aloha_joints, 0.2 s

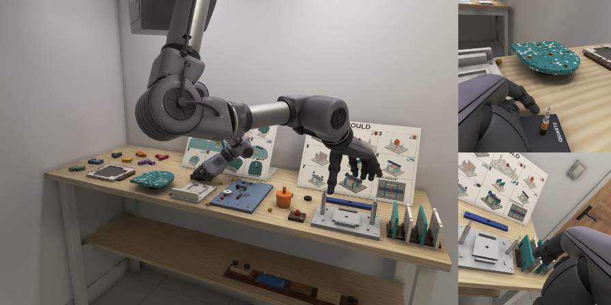R joints -28 24 122 24 -47 -3, 359 -321 221, 13 3 -99, 96 26 14, 96, tips 15 -12 123, 26 105 124, 5 106 125, -16 106 122, -40 102 103. L joints 10 0 40 -8 -98 -131, 194 355 14, -30 57 -76, 85 53 7, 48, tips 15 -4 124, 24 -89 126, 5 -44 74, -11 -40 66, -27 -38 60. Torso joints 790. Base. Camera -191 -904 511, 36 89 -28, 93 -37 2
[0.168, 0.008, 0.691, -0.136, -1.711, -2.281, 0.50, 0.015, -0.004, 0.124, 0.024, -0.089, 0.126, 0.005, -0.044, 0.074, -0.011, -0.040, 0.066, -0.027, -0.038, 0.060, -0.492, 0.427, 2.132, 0.411, -0.816, -0.055, 1.00, 0.015, -0.012, 0.123, 0.026, 0.105, 0.124, 0.005, 0.106, 0.125, -0.016, 0.106, 0.122, -0.040, 0.102, 0.103, 0.790, 0.000, 0.000, 0.000]

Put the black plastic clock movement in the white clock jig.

[0.164, 0.008, 0.697, -0.135, -1.714, -2.282, 0.49, 0.015, -0.005, 0.124, 0.024, -0.087, 0.126, 0.005, -0.044, 0.074, -0.012, -0.040, 0.066, -0.027, -0.037, 0.060, -0.492, 0.427, 2.132, 0.412, -0.816, -0.055, 1.00, 0.015, -0.012, 0.123, 0.026, 0.105, 0.124, 0.005, 0.106, 0.125, -0.016, 0.106, 0.122, -0.040, 0.102, 0.103, 0.790, 0.000, 0.000, 0.000]
